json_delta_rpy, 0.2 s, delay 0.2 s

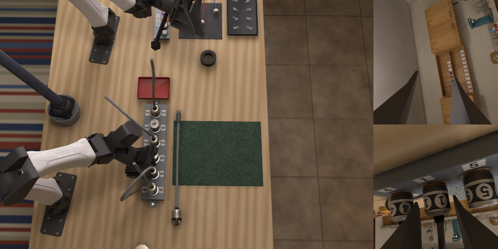R 327 -156 850, 74 -8 -66, 10 100 -1, 44. L 402 220 1077, 83 -46 31, 51 42 -75, 45. Camera 523 -541 2390, -7 34 -94, 98 19 0

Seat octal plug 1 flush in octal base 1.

{"right": {"position": {"x": -25.7, "y": 2.1, "z": 43.2}, "rotation": {"roll": -0.4, "pitch": 0.7, "yaw": 1.6}}}
